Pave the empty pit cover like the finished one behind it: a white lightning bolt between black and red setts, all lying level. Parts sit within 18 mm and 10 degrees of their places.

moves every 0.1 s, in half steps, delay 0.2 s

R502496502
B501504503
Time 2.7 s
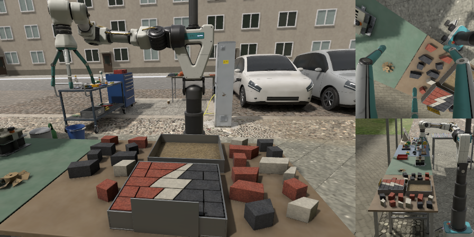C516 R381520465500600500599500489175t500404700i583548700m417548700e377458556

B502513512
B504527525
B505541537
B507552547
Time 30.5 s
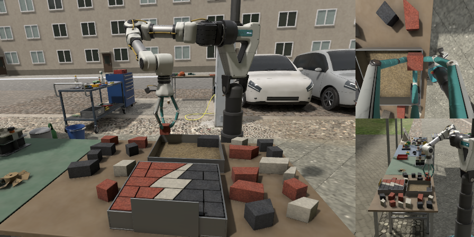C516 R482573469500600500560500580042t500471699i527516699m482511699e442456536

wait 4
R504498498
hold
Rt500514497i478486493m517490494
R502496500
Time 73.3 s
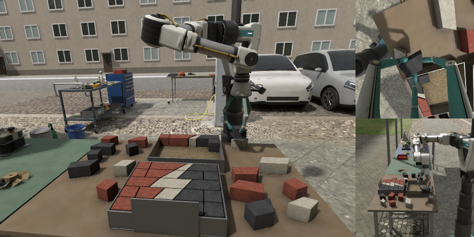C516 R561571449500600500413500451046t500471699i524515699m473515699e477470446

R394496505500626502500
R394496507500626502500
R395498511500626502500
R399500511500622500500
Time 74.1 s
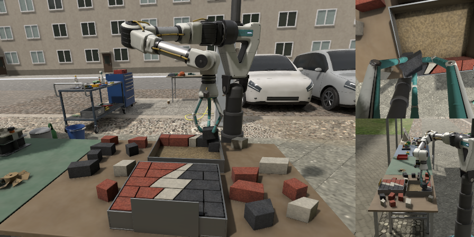C516 R526572451500600500439500580046t500470699i524514699m473515699e448468484

R484498503
hold
hold
Rm526477489
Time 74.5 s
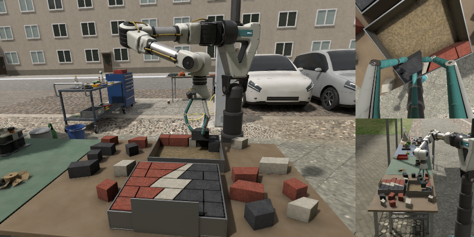C516 R520573451500600500461500592046t500470699i524514699m473515699e447468488

hold
hold
hold
R502496502500500498500
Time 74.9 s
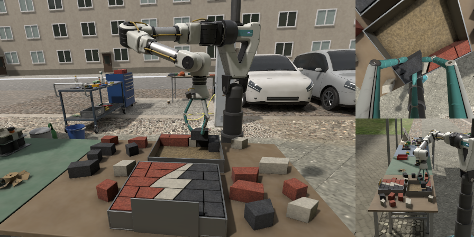C516 R520573451500600500461500592046t500470699i524514699m473515699e447468488

hold
hold
R502496504i479483492
hold
hold
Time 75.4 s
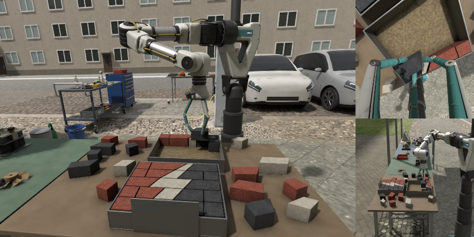C516 R520573451500600500461500592046t500470699i524514699m473515699e446468489

R498502504500502500500
R497510506
R495524507
R499532506498502500500
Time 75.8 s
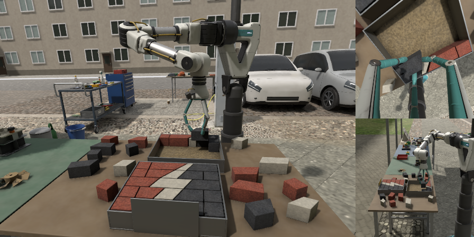C516 R520573451500600500462500592046t500470699i524513699m473515699e446468489

R503538506
R507538505i480484493m525477489
R509532507
R509524509
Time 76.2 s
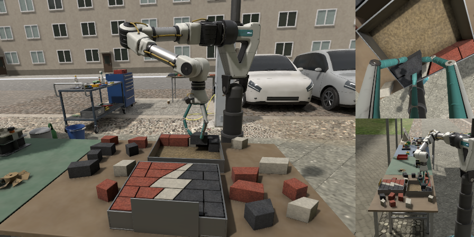C516 R519580452500600500463500593046t500470699i524513699m473515699e447469487

R511512511
R511504511
R511498511
hold
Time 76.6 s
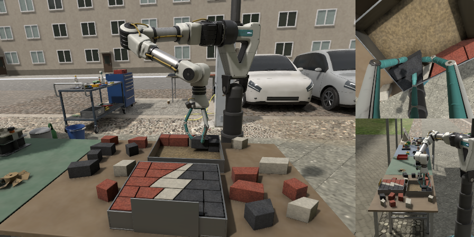C516 R520583453500600500463501593046t500469699i524513699m474514699e448470484

hold
hold
R503496506i479486493m523477490
hold
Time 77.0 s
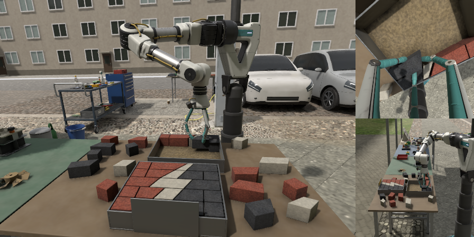C516 R521583453500600500463501593046t500469699i525512699m474514699e448470484

R503498506t500513497i489493497m512488496
Rt500501500i501500500m501500500
Rt500499500m499501500
Rt500499500i501501500m498501500
R503494506t500500499i501501500m497502500
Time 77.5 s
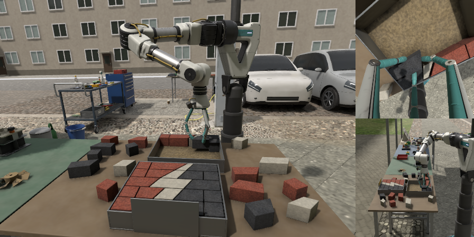C516 R521583453500600500463501593048t500467699i526512699m474514699e448470484

R502488504t500499500i502502500m496502501
R496480498t500492500i509506500m489507501
R487472489t500492500i510508500m489507500
R467470471500504500500t500494500m493505500
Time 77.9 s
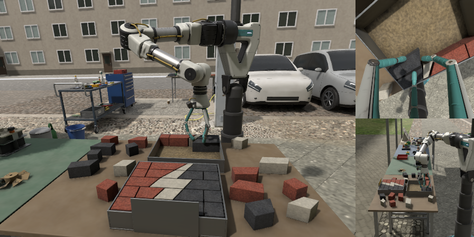C516 R521583454500600500463500593051t500465699i527513699m473514699e448470484

R441478449500506502500
R415486425500510502500
R395492405500512500500
R382496392500514500500
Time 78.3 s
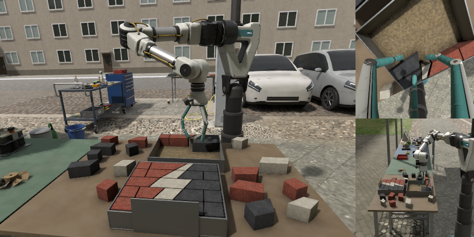C516 R515579448500600500465500594072t500457699i537521699m463521699e446468490

R374496387500514500500
R371496385498514500500
R371496385498514500500
R371496385498514500500
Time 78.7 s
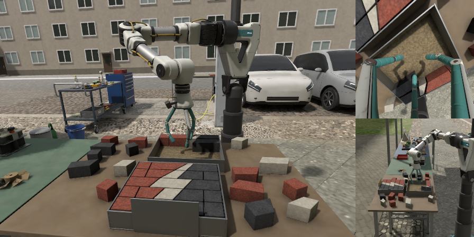C516 R497579431500600501471499596073t500457699i537521699m463521699e445467492

R374498387498514502500
R373496385498514502500
R373496385498516502500e526512435
R374498387498516500500
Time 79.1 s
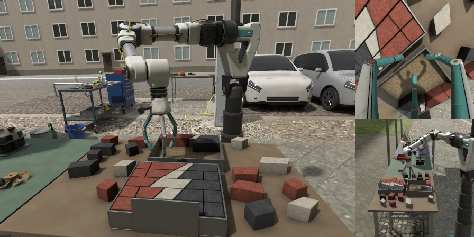C516 R476579413501600501479499598073t500457699i537521699m463521699e447468487

R374502387498516502500e544516412
R378508390498514502500
R387512398498512502500
R404512414496510502500
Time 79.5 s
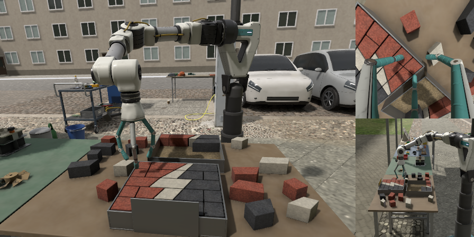C516 R459579397501600501486499599073t500457699i537521699m463521699e451470478

R430514440496508502500
R457510466
hold
R494498497
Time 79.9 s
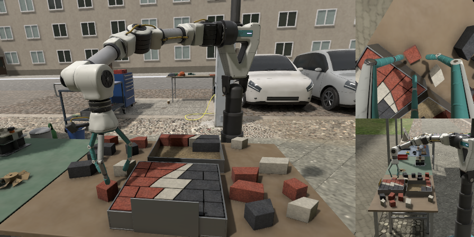C516 R441582380501600501493499600073t500457699i537521699m463521699e463477462

hold
hold
hold
hold
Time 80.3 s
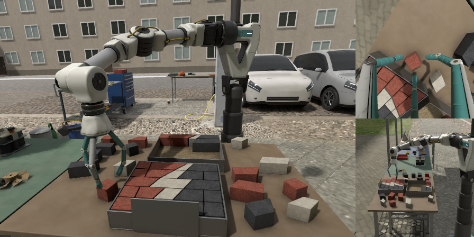C516 R439583379500600500493500600073t500457699i537521699m463521699e463477461

hold
hold
R503494508
hold
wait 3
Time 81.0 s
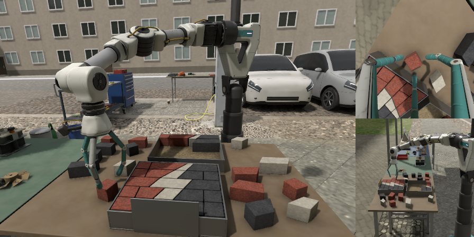C516 R439583379500600500493500600073t500457699i537521699m463521699e463477461

R503514506t500505500i496498500m504498500
R501530506
R501538506t500505500m504498500
R502534504t500505500i496498500m504498500
Rt500505500i496498500m504498500
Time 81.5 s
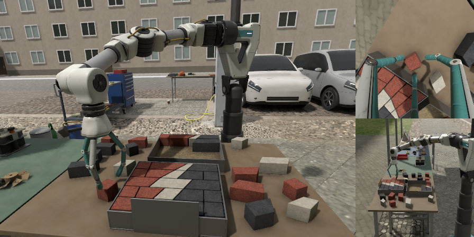C516 R439586379500600500493500600065t500462699i534519699m466519699e464480460

Rt500505500m504498500
Rt500505500i496498500m504498500
R503496506t500505500i496498500m504498500
Rt500499500m504498500
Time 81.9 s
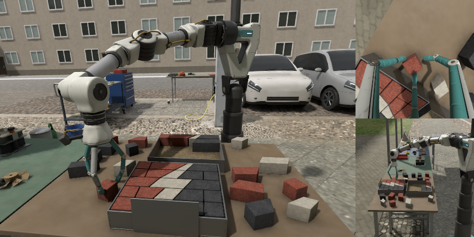C516 R439590379500600500493500600055t500467699i530517699m470517699e466481459

Rt500499500i496498500m499500500
Ri496498500
hold
Ri497498500
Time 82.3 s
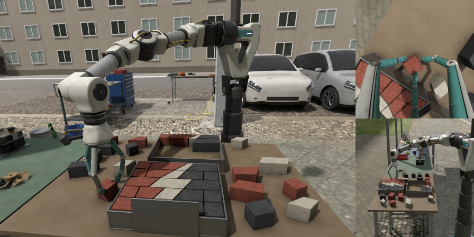C516 R439590379500600500493500600051t500467700i525515699m471517699e466481459

Ri497498500
Ri497498500
Ri497498500
Ri497498501
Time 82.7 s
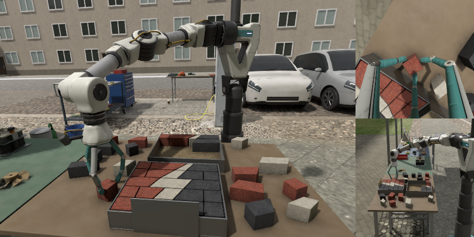C516 R439590379500600500493500600048t500467700i521512699m470517699e466481459

Ri497498501
Ri496498500
Ri495497500
Rt500505499i494497498m505497499
Rt500511497i487493495m513493497
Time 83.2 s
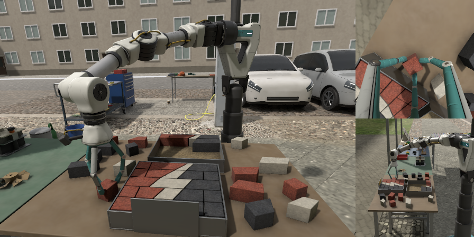C516 R439590379500600500493500600045t500467700i517510700m470517699e466481459

Rt500516496i481489492m520489495
Rt500515496m520488494
hold
Rm518488495
R505492506
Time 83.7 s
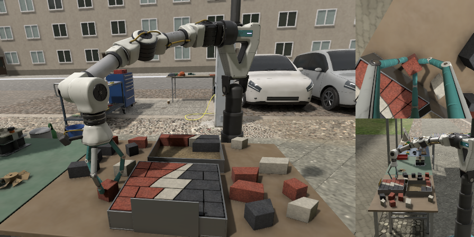C516 R439590379500600500493500600039t500470699i515508699m473517699e466482459

hold
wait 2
R505488506
R505482506
R505470506
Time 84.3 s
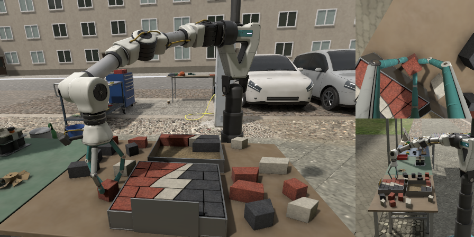C516 R439590379500600500493500600039t500471698i514508699m473516699e465481459

R503456506m518487495
R505428506
R507404511
R515402529500498500500
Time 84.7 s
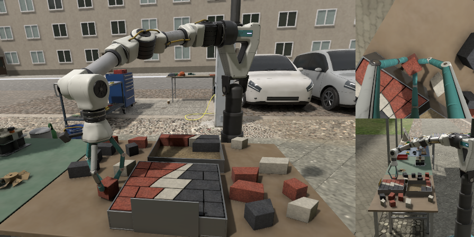C516 R439586379500600500493500600039t500471698i514508699m473516699e463478461

R525416552500494500500
R542446585502490500500
R554470614502486500500
R566486637502484500500
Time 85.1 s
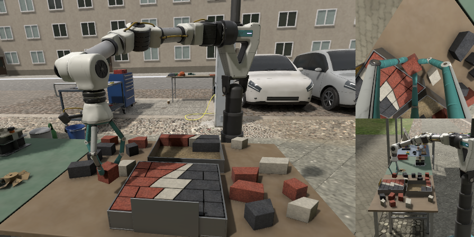C516 R441572383500600499492501600039t500470699i514508699m473516699e455470471

R574492650500482500500
R578494656500482498500
R580494658500482498500i484491494m518486494
R580496658502482498500
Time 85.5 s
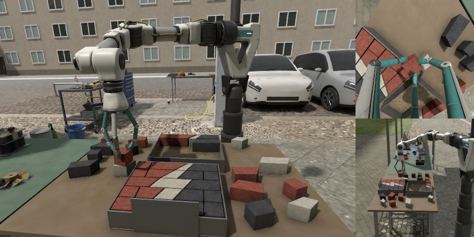C516 R450571404499600500483500599039t500470699i514508699m473516699e445467492

R580494658502480498500
R580498658502480498500
R578498656502480498500e490496615
R573502644502482498500e495500607
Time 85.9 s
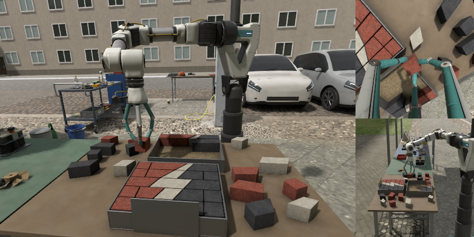C516 R463571428499600499473500596039t500470699i514508699m472516699e441465512

R566504629502484498500e500502594
R551504600502488498500
R536504571
R522502540502496500500
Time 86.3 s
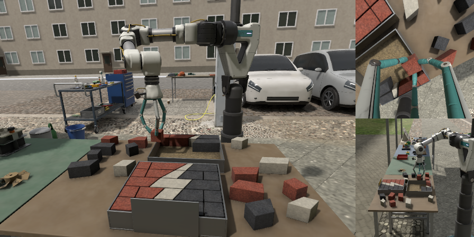C516 R472571448500600499465500594039t500470699i514508699m472516699e440464525

R512500519
hold
hold
hold
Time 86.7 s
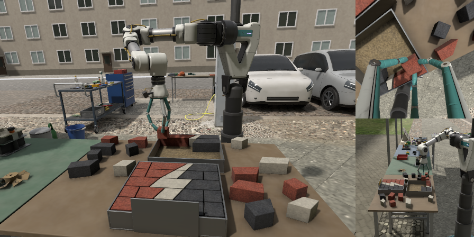C516 R477572457500600500461500592039t500470699i514508699m472516699e441463530

hold
hold
R502496500
R502498498i485490494m520487494
R502500496
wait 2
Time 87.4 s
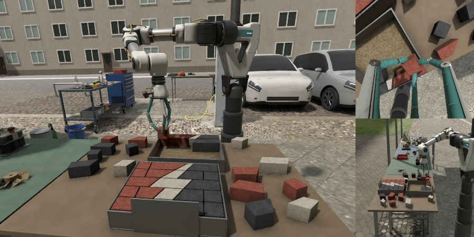C516 R477572457500600500462500592039t500470699i514508699m473516699e441464530

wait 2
R504502502
R504510502
R504522502
R504532502
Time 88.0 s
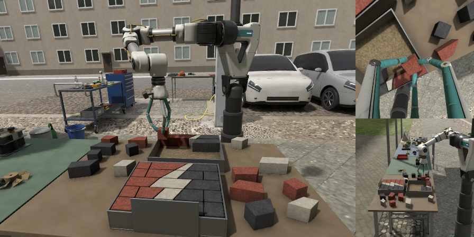C516 R477573457500600500462500592039t500470699i514508699m473516699e441464529

R502540504
R499540506e499508486
R497534510
R497524512
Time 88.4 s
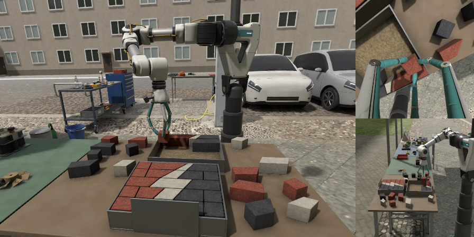C516 R477578457500600500462500592039t500470699i514508699m473516699e441464527

R499514512t500514497i485491494m519486493
hold
R500500504
hold
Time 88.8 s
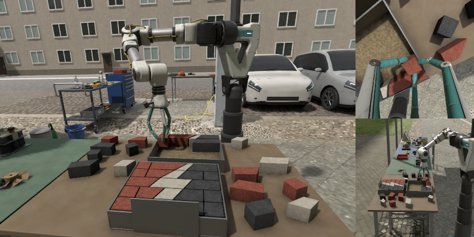C516 R476583458500600500462500592039t500470699i514508699m473516699e441464526

hold
Rt500508499i493496498m509493498
Rt500501500i500500501m501500500
Rt500499500i501501500m499501500
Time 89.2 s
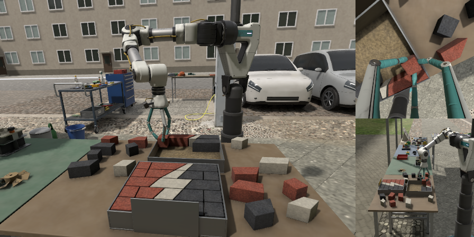C516 R476583458500600500462500592039t500469699i514508699m473515698e441464526

Rt500499499i501501499
Rt500499499i502501499m498501500
Rt500497500i503502500m497502500
R502492502t500491501i512507501m491506501
